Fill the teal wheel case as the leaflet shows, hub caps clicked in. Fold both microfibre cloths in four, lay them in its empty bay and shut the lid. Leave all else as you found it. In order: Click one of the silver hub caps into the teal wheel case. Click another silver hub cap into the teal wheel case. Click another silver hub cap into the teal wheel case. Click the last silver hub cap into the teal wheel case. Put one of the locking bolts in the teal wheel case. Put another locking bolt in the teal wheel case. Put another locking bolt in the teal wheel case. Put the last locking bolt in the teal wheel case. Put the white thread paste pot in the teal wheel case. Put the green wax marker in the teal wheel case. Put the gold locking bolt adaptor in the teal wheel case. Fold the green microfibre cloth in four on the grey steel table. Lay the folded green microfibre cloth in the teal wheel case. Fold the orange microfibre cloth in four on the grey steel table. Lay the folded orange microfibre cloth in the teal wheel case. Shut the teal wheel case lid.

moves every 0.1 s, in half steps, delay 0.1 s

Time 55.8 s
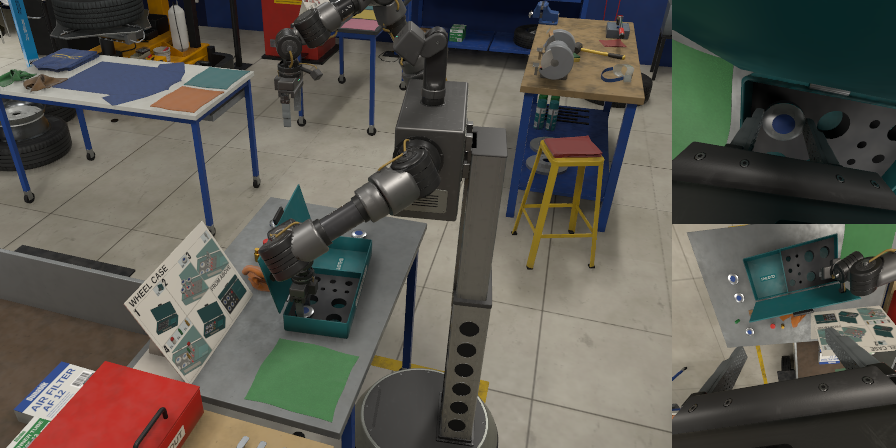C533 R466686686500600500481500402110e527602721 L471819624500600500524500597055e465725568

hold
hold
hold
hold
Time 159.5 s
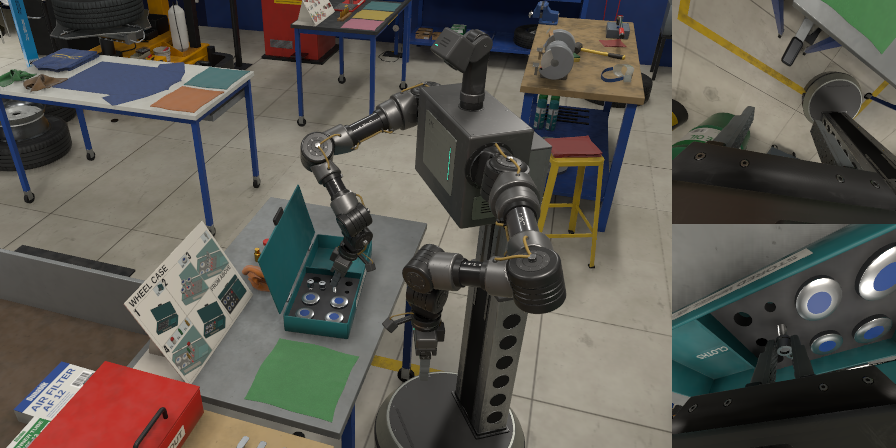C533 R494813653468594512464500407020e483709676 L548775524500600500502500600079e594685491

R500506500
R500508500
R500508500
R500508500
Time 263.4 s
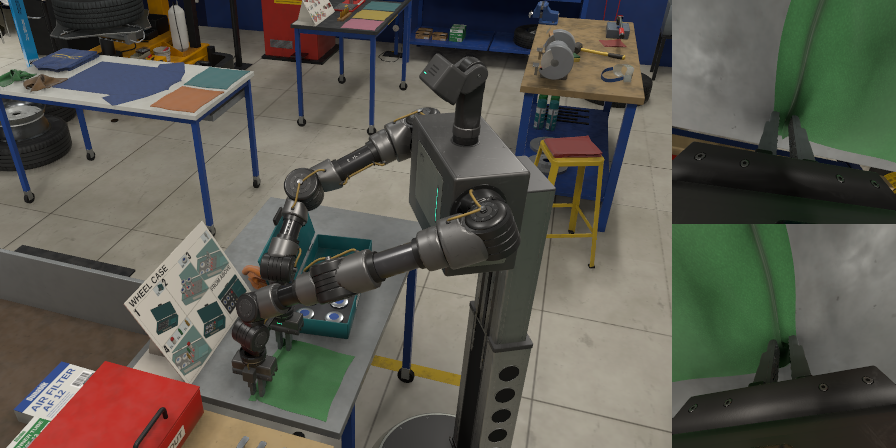C533 R458829595499600500405499530015e474719638 L442829552500600500596500471015e496727545

hold
hold
hold
R500506500500500500497 L502506501501500498497
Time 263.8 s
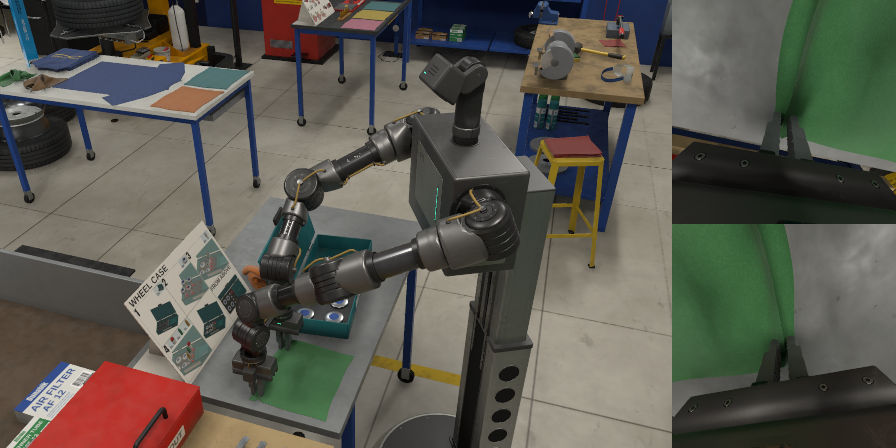C533 R458829595500600501405500530011e475719638 L442829552500600500596500471011e496727544

R500506500500500500497 L502506501501500498497
R498506501
hold
hold
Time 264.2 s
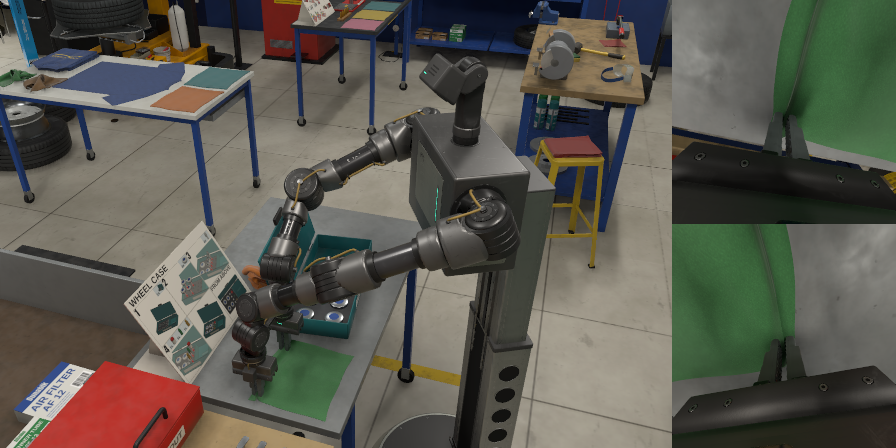C533 R458829595500600500405499530008e474719638 L443829552500600500596500471007e496727545

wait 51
R498502499 L500504500
R498500499 L500500500
hold
R499500502 L501500498500500500495
hold
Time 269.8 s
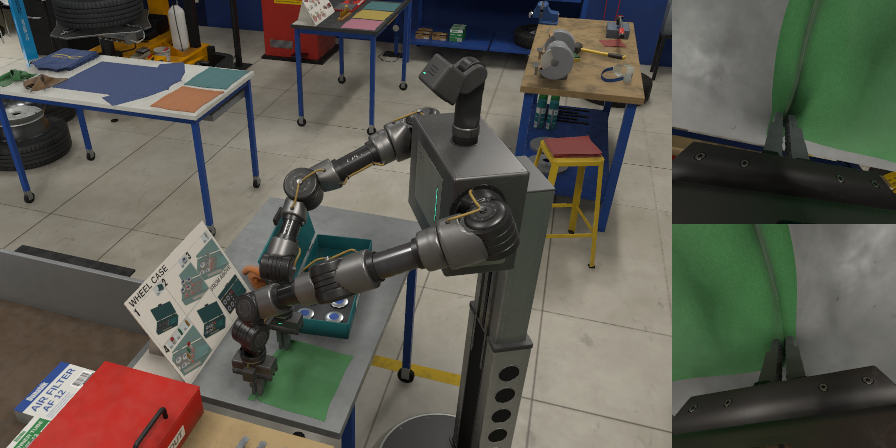C533 R457829595500600500405500530007e474719638 L442829552501600500596500471006e496727545

R500502500500500500495
R500502500
hold
hold
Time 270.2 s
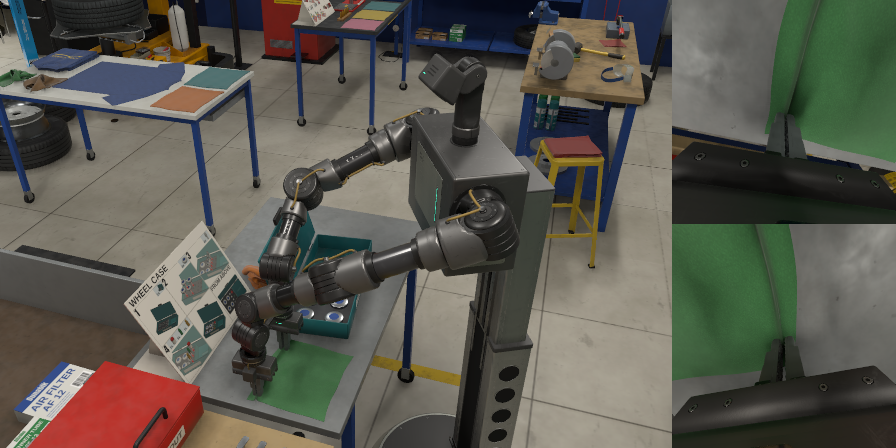C533 R458828595500600500405500530002e474719639 L443829552500600500596500471002e496727544

hold
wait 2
R502494501499500502500 L507498498
R507488498 L509488496499500502500
R512480495501498502500 L510476494501500504500
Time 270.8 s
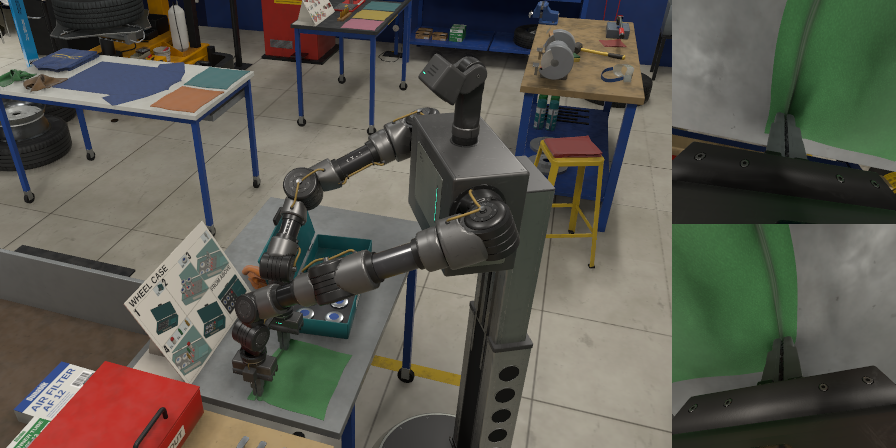C533 R458828595499600500405499530002e474718639 L443829552500600500596500471002e495726542

R516474494503498505500 L512468495503500505500e489474408
R518470494502500507500 L517468492502500507500
R520472495502500507500 L520470493502500507500
R522474495502500507500 L522472494502500507500
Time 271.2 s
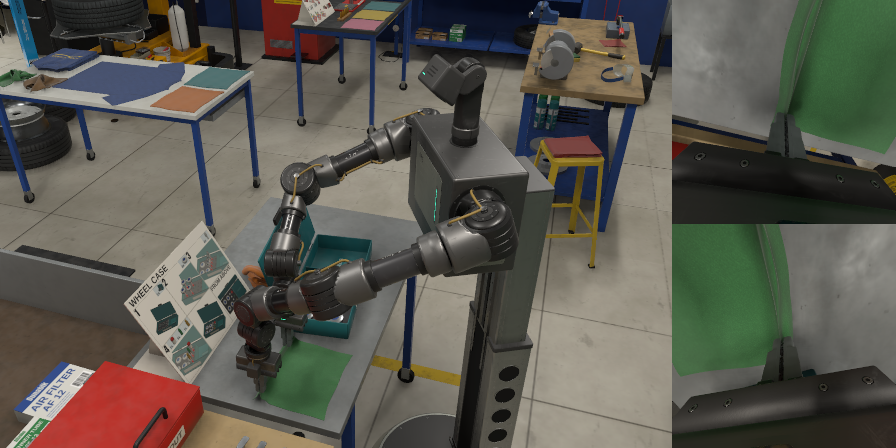C533 R461823594496600501404496529002e472715640 L446823550496600501596504471002e493721524

R522474494502500507500 L523474492502500507500
R525476492502500507500 L525476492504500507500
R527478491504500507500 L525476490504500507500
R527480491504500509500 L528480489504500509500
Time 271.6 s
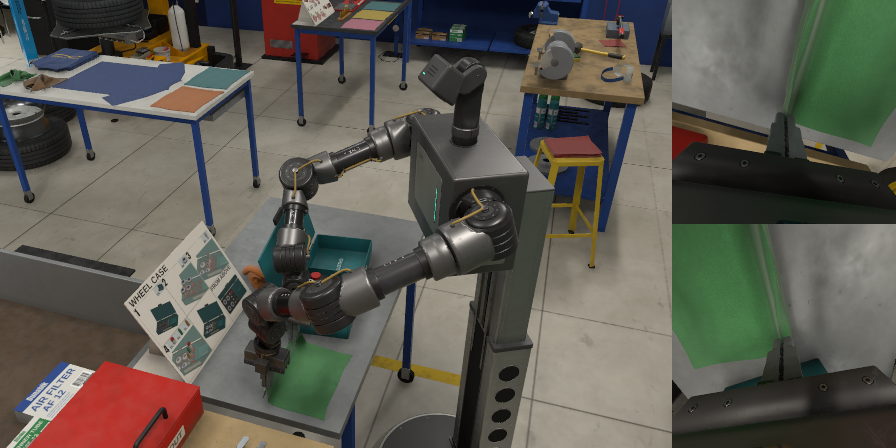C533 R465818593491600502405491529002e471712640 L450818549491600503595510471002e494717510

R527480491504500509500 L528482489504500509500
R529484491504500509500 L529486491504500509500
R529488491504500509500 L529488491502500509500
R532494490506500510500 L532494490504500509500
